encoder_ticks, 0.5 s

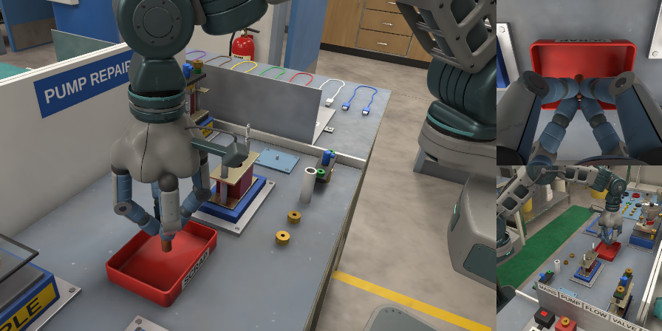R joints -16 -41 42 72 0 66 0, 481 447 72, 0 0 -100, 54 84 0, 9, tips 0 -14 157, 14 0 158, 0 14 157, -14 0 157. Torso joints 537. Camera 186 699 408, 47 -70 -54, -80 -60 7
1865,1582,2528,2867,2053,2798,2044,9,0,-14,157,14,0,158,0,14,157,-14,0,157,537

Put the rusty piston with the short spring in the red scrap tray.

1868,1578,2544,2880,2053,2770,2045,0,0,-12,156,10,-1,156,0,11,156,-10,-1,155,537
